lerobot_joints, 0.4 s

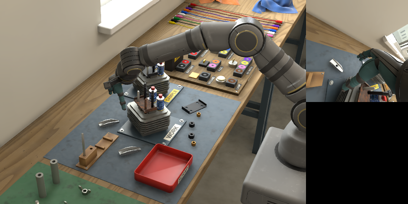R joints -4 42 15 74 -52 53 78, 629 53 103, -2 -3 -100, 79 -61 0, 81, tips 12 -10 103, 18 89 104, 4 89 105. Torso joints 498. Base. Camera 9 1082 887, 36 -75 -55, -90 -44 2
{"j1.pos": -3.5, "j2.pos": 42.1, "j3.pos": 14.9, "j4.pos": 73.5, "j5.pos": -51.9, "j6.pos": 52.7, "j7.pos": 78.3, "grip.pos": 100, "thumb_x.pos": 12.4, "thumb_y.pos": -10.2, "thumb_z.pos": 103.2, "index_x.pos": 18.1, "index_y.pos": 89.0, "index_z.pos": 104.1, "middle_x.pos": 3.8, "middle_y.pos": 89.2, "middle_z.pos": 104.9, "t1.pos": 497.8, "forward.pos": 0.0, "left.pos": 0.0, "turn_left.pos": 0.0}

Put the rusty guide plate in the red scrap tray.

{"j1.pos": -1.9, "j2.pos": 33.9, "j3.pos": 15.5, "j4.pos": 81.3, "j5.pos": -50.4, "j6.pos": 53.5, "j7.pos": 76.2, "grip.pos": 100, "thumb_x.pos": 12.4, "thumb_y.pos": -10.5, "thumb_z.pos": 103.1, "index_x.pos": 18.0, "index_y.pos": 89.2, "index_z.pos": 104.0, "middle_x.pos": 3.8, "middle_y.pos": 89.4, "middle_z.pos": 104.9, "t1.pos": 497.8, "forward.pos": 0.0, "left.pos": -0.1, "turn_left.pos": 0.0}
